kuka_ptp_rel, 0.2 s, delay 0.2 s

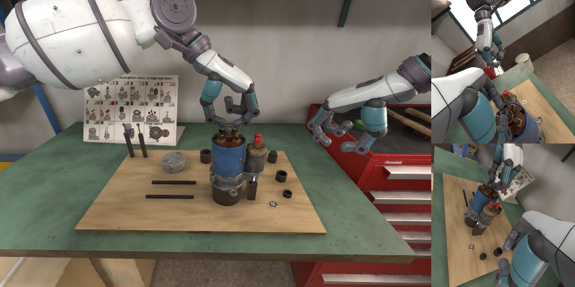R joints -8 109 56 121 109 -56 -1, 623 -259 207, 1 -1 -100, 68 73 0, 7, tips 24 39 134, 26 78 136, 9 54 93. L joints 134 37 -80 101 117 -71 -24, 667 -23 236, -3 0 -100, -1 100 0, 5, tips 24 -39 133, 27 -75 136, 9 -55 85. Torso joints 323. Base. Camera 257 2 436, 86 2 -52, 2 -100 0

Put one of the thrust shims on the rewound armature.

L: PTP_REL {A1 -0.11, A2 0.03, A3 -0.02, A4 0.13, A5 -0.12, A6 0.10, A7 0.04}
L: GRIP(0.0)
